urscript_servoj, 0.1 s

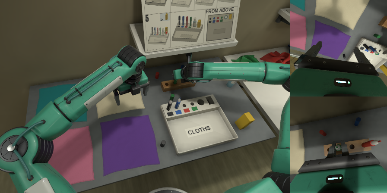R joints 111 49 -120 104 -118 58 -104, 703 -304 895, 60 -10 -79, -17 -99 -1, 18. L joints 102 17 -86 87 101 -98 71, 591 10 1008, 0 0 -100, 0 -100 0, 110. Torso joints 517. Base. Camera 220 166 1601, 49 -29 -82, -43 -90 6
servoj([1.9402, 0.8598, -2.1025, 1.8225, -2.0661, 1.0151, -1.8087]) # right
rq_move(214) # right
servoj([1.7854, 0.3020, -1.4963, 1.5184, 1.7682, -1.7175, 1.2387]) # left
rq_move(0) # left
set_torso([0.517])
set_base([0.000, 0.000, 0.0000])

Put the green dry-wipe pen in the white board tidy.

servoj([1.9737, 0.8657, -2.0847, 1.8229, -2.0231, 1.0411, -1.8438]) # right
rq_move(255) # right
